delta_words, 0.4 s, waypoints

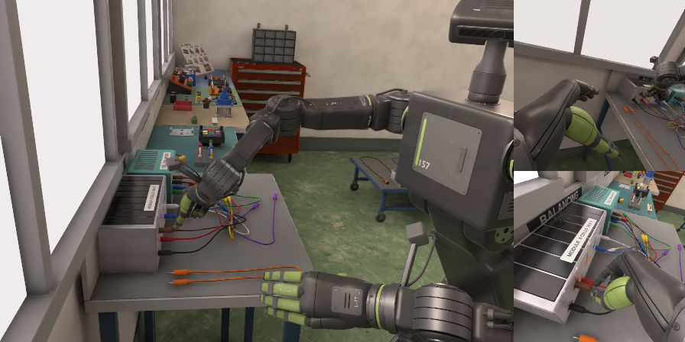R -166 505 919, -45 89 -4, -9 0 100, 0, tips 15 37 124, 17 56 125, 7 43 69, -10 42 61, -22 40 56. L 96 413 569, -30 53 79, 95 23 21, 96, tips 15 12 123, 21 -106 124, 4 -106 125, -13 -107 122, -28 -104 102. Base. Camera 602, 2 36 93, 100 -6 0

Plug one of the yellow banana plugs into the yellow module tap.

R right 24 up 18 away 65 cw 16 open 6t500494500i499506500m500500504r500499503l500500502 L right 3 up 1 tipaway 0 B500500500
